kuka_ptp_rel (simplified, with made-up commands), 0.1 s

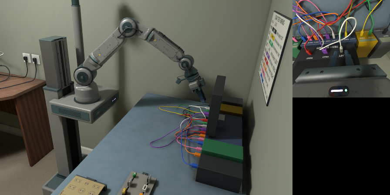R joints -18 38 -15 84 11 28 0, 746 84 182, 50 0 -86, 0 100 0, 22. Torso joints 521. Base. Camera 838 -1073 710, -31 85 -43, 93 36 3

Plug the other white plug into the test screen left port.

PTP_REL {A1 -0.81, A2 -3.28, A3 -0.17, A4 4.55, A5 -0.29, A6 -1.10, A7 0.21}
GRIP(32.7)
